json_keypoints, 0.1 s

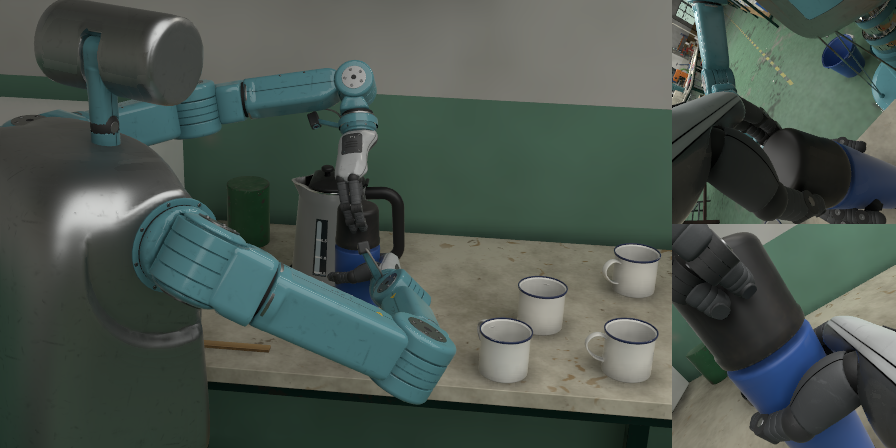R 532 56 140, -21 92 -33, 97 23 0, 59, tips 17 14 124, 20 95 127, 4 81 126. L 538 37 247, 14 -16 -98, 74 67 0, 64, tips 20 -6 125, 19 -87 125, 3 -84 125. Camera -552 -1293 952, 57 73 -39, 79 -61 2
{"right": {"points": [557.3, -54.5, 180.3, 493.2, 46.7, 140.0, 570.5, 64.7, 140.3], "thumb": [17.3, 13.8, 124.1], "index": [20.4, 95.1, 127.0], "middle": [3.8, 81.2, 125.6]}, "left": {"points": [521.3, 56.4, 364.5, 569.2, 65.4, 247.1, 507.1, 8.7, 247.5], "thumb": [20.1, -6.3, 124.6], "index": [18.9, -86.6, 125.0], "middle": [3.1, -84.2, 125.5]}}

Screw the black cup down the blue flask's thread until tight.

{"right": {"points": [560.2, -54.0, 181.6, 494.1, 44.9, 140.7, 567.0, 64.7, 140.5], "thumb": [17.3, 14.3, 124.1], "middle": [3.8, 81.3, 125.7]}, "left": {"points": [520.7, 56.5, 363.8, 563.7, 61.3, 246.2, 509.8, 14.3, 246.4], "thumb": [19.7, -6.8, 124.6]}}
